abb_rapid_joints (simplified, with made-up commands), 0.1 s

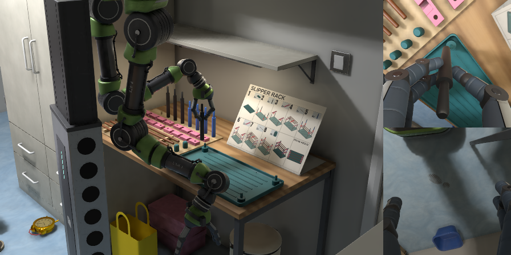R joints 53 -20 97 -31 -102 -52, 152 -407 -21, 0 0 -100, 100 0 0, 126, tips 0 -75 146, 12 74 147, -12 74 147. L joints -2 -4 117 18 -77 153, 482 175 175, 0 0 -100, 87 -50 0, 8, tips 0 13 145, 12 -14 146, -12 -11 146. Torso joints 739. Base. Camera -502 -1652 1007, 42 82 -39, 89 -45 0
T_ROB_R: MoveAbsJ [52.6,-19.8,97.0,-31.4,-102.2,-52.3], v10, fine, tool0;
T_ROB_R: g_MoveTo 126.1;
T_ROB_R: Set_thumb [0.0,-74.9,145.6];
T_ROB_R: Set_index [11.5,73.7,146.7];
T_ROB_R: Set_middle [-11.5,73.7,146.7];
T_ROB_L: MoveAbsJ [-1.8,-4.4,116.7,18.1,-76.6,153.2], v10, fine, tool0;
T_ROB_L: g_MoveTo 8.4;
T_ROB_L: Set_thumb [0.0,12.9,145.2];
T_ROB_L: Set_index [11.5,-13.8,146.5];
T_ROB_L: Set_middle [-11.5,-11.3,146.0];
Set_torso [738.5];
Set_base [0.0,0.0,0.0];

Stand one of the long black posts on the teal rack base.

T_ROB_R: Set_index [11.5,73.6,146.8];
T_ROB_R: Set_middle [-11.5,73.6,146.8];
T_ROB_L: MoveAbsJ [-3.2,-2.9,112.8,16.9,-74.2,153.7], v200, fine, tool0;
T_ROB_L: g_MoveTo 0.0;
T_ROB_L: Set_thumb [0.0,3.0,141.6];
T_ROB_L: Set_index [11.5,-3.1,141.8];
T_ROB_L: Set_middle [-11.5,-4.4,143.1];
